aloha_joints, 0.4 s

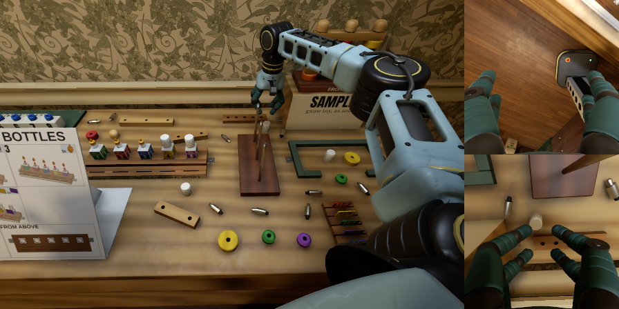R joints 97 50 -102 54 96 -86 -55, 579 -443 99, 3 -1 -100, 53 85 1, 24, tips 19 -20 131, 19 21 131, -19 20 131, -19 -20 131. L joints 31 115 -13 119 -61 96 -69, 328 402 242, 0 0 -100, 0 -100 0, 112, tips 19 66 131, 19 -66 131, -19 -66 131, -19 66 131. Torso joints 679. Base. Head -30 48. Camera 121 -41 519, 58 -34 -74, -51 -86 0
[0.548, 2.009, -0.235, 2.078, -1.071, 1.679, -1.207, 1.00, 0.019, 0.066, 0.131, 0.019, -0.066, 0.131, -0.019, -0.066, 0.131, -0.019, 0.066, 0.131, 1.700, 0.877, -1.773, 0.946, 1.683, -1.503, -0.958, 0.21, 0.019, -0.020, 0.131, 0.019, 0.021, 0.131, -0.019, 0.020, 0.131, -0.019, -0.020, 0.131, 0.679, 0.000, 0.000, 0.000, -0.531, 0.830]

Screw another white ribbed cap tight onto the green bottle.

[0.548, 2.009, -0.235, 2.079, -1.071, 1.679, -1.207, 1.00, 0.019, 0.066, 0.131, 0.019, -0.066, 0.131, -0.019, -0.066, 0.131, -0.019, 0.066, 0.131, 1.626, 0.890, -1.766, 0.907, 1.698, -1.471, -1.063, 0.22, 0.019, -0.019, 0.131, 0.019, 0.021, 0.131, -0.019, 0.020, 0.131, -0.019, -0.021, 0.131, 0.679, 0.000, 0.000, -0.001, -0.530, 0.830]
